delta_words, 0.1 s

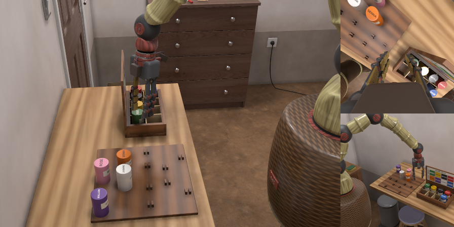R -96 660 1061, -10 99 -9, -72 -1 70, 52. Base. Camera 809, 0 54 84, 100 0 0

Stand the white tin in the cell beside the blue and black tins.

R left 8 up 2 near 56 tipaway 0 B500500500
